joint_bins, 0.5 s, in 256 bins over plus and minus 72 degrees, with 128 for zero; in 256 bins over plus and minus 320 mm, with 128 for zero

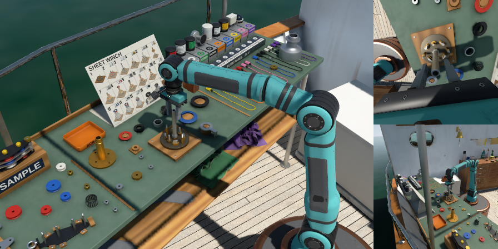R joints -28 7 86 0 87 104, 657 315 163, 0 0 -100, 97 24 0, 41. Base. Camera -420 991 1168, 63 -44 -64, -57 -82 0

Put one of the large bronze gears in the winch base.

129 128 122 129 134 126 94 128 128 128
